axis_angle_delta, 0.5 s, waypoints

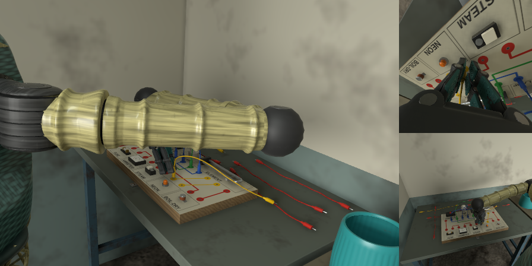R 514 -323 70, 2 -31 -95, 100 6 0, 11. Base. Camera -461 -766 566, 89 31 -33, 34 -94 5

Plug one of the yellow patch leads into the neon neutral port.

position: -0.1 0.0 -0.8; rotation: 0.48 0.84 -0.26 0.3; gripper: 0.0
base: 0.0 0.0 0.0
